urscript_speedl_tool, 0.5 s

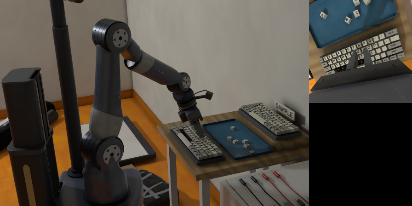R 126 759 1575, 33 94 7, 21 0 -98, 20. Camera 816, -2 37 93, 100 6 0

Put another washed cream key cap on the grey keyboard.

speedl(in_tool([0.158, 0.027, 0.046, -0.60, 0.00, 1.65]), a=5)
rq_move(208)
